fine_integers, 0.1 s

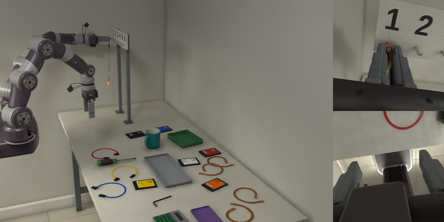R 413 -26 221, 0 0 -100, 0 -100 0, 94. L 671 516 497, 100 -2 -4, -2 -100 0, 12. Base. Camera 19 -1904 923, 38 86 -34, 92 -40 1
41269,-2642,22136,31396,2,-28,9400,67116,51562,49693,22620,-300,21627,1168,0,0,0

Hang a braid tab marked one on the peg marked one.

41255,-2645,22138,31405,2,-16,9400,67604,51543,49540,22605,-297,21682,0,-9,2,2
